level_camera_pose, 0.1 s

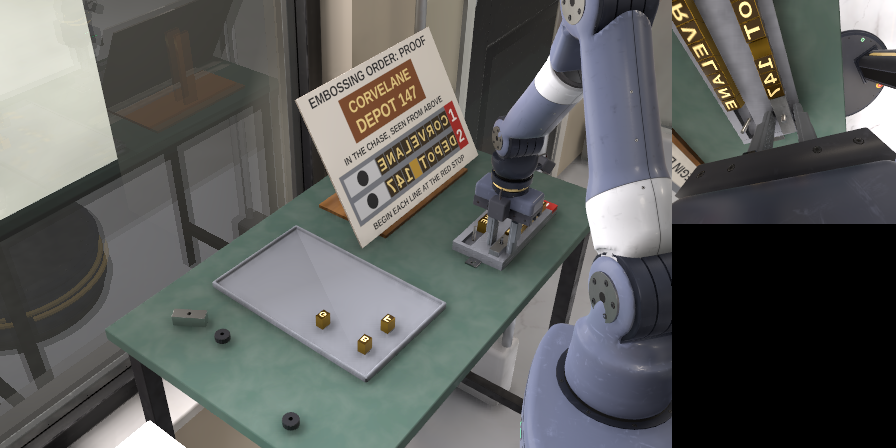R 290 842 1068, 0 100 0, 78 0 -62, 28. Base. Camera 874, -1 60 80, 100 2 0
R573710517500600500578500438028 B500500500

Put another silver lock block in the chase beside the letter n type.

R573710517500600501578501438034
